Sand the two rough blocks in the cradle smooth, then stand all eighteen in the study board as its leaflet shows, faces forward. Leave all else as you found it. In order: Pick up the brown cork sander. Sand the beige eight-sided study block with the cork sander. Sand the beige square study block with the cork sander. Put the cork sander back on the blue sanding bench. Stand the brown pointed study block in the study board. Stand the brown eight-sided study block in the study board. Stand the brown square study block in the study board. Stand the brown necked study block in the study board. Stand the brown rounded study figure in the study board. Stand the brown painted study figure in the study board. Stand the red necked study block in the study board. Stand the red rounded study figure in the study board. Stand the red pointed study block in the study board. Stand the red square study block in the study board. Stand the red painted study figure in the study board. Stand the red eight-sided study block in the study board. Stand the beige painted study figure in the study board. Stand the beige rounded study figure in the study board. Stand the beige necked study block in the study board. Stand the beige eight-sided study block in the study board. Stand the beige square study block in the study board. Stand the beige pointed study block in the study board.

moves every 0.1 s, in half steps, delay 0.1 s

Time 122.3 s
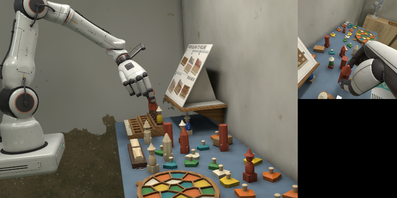C510 R493558624538592506520498402012t521543676i523589678m510564589r486560580l469559573e394458582

R479508598500508504500
R491514602500506504500
R495522600500506502500
R491536592502506500500
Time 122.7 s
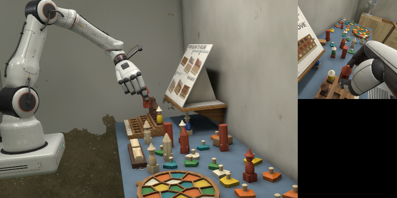C510 R490560643537593503514498401012t521543676i523589678m510564589r486560580l469559573e401465598

R487552582502504500500
R489564554502502500500
R490570528502502500500
R494560510
